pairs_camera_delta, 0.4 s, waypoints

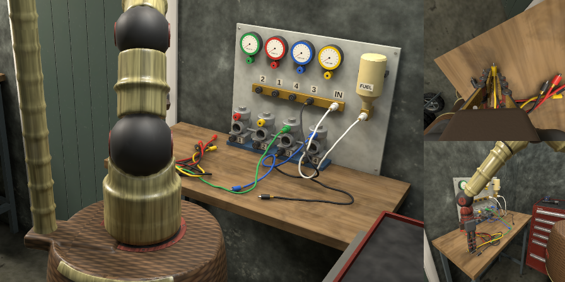R -186 16 1765, -2 93 37, 82 -20 54, 10. Base. Camera 746, 3 -92 -39

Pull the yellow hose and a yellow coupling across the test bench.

position x=+0 y=+5 z=+1 rotation rx=-0.2 ry=+0.1 rz=-0.2 grip=-10 | base forward=+0 left=+0 turn_left=+0.0
